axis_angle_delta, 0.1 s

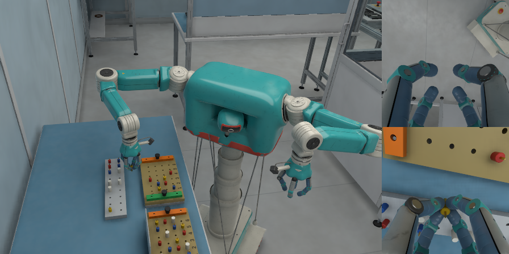R 420 -288 75, 0 0 -100, 100 9 0, 8, tips 0 -11 123, 10 0 123, 0 11 123, -11 0 123. L 418 353 243, 1 0 -100, 0 -100 0, 32, tips 0 22 123, 22 0 123, 0 -23 124, -23 0 123. Base. Camera 1323 415 1045, -74 -36 -56, -46 89 4

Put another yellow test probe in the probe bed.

right position: -3.3 3.9 0.0; rotation: 0.57 0.82 -0.04 0.3; gripper: 0.0; thumb: 0.0 0.4 -0.2; index: -0.6 0.0 -0.3; middle: 0.0 -0.5 -0.3; ring: 0.6 0.0 -0.3
left position: 0.0 0.0 0.0; gripper: 3.2; thumb: 0.0 0.0 0.0; index: 0.0 0.0 0.0; middle: 0.0 0.0 0.0; ring: 0.0 0.0 0.0
base: 0.0 0.0 0.0
